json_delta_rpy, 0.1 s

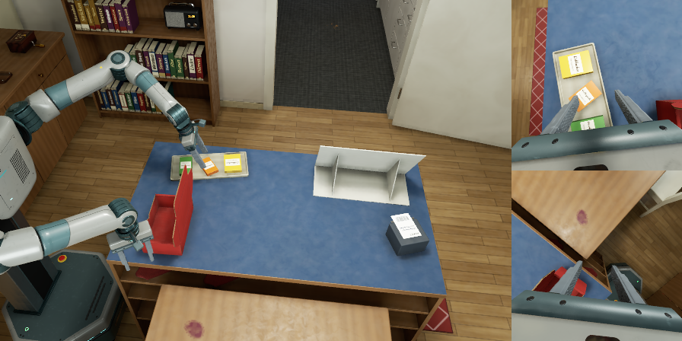R 654 -241 211, 0 1 -100, -84 -54 0, 70. L 741 368 112, 33 4 -94, 12 -99 0, 87. Base. Camera 1117 -955 1429, -7 69 -72, 99 11 1

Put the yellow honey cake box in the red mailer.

{"right": {"position": {"x": 0.2, "y": 0.3, "z": 0.0}}, "left": {"position": {"x": 21.6, "y": 16.0, "z": -4.8}, "rotation": {"roll": 0.2, "pitch": -3.5, "yaw": 0.8}, "grip": 0.95}}
